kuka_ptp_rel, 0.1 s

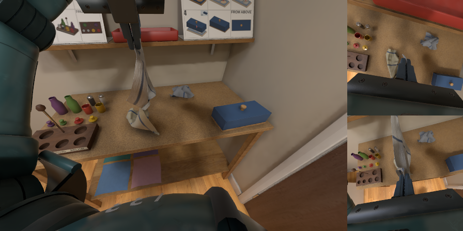R joints 151 -8 -96 80 -60 67 -121, 351 198 466, 52 33 -79, 53 -85 -1, 2. L joints 124 34 -92 56 86 -106 48, 579 334 462, 32 18 -93, 50 -86 0, 2. Torso joints 335. Base. Head 19 41. Camera 109 27 510, 71 24 -66, 32 -95 0

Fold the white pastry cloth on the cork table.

R: PTP_REL {A1 0.53, A2 -0.05, A3 -0.65, A4 0.28, A5 0.67, A6 -0.66, A7 -0.11}
R: GRIP(0.2)
L: PTP_REL {A1 -0.06, A2 0.17, A3 0.01, A4 0.31, A5 0.01, A6 0.06, A7 0.15}
L: GRIP(0.1)
SET_torso({t1 3.6})
